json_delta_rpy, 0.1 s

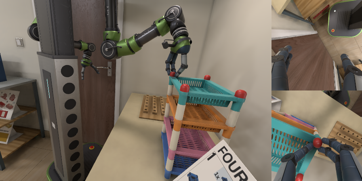R 155 -575 351, 3 5 -100, 45 89 6, 14, tips 0 -16 144, 12 21 147, -12 8 144. L 207 207 192, 29 -3 -96, -95 9 -29, 126, tips 0 75 145, 12 -74 147, -12 -74 147. Base. Camera -393 -795 437, 75 59 -31, 64 -76 8

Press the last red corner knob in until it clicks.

{"right": {"grip": 0.18, "thumb": {"thumb_x": 0.0, "thumb_y": -3.2, "thumb_z": 0.1}, "index": {"index_x": 0.0, "index_y": 3.2, "index_z": 0.0}, "middle": {"middle_x": 0.0, "middle_y": 5.3, "middle_z": 0.4}}}
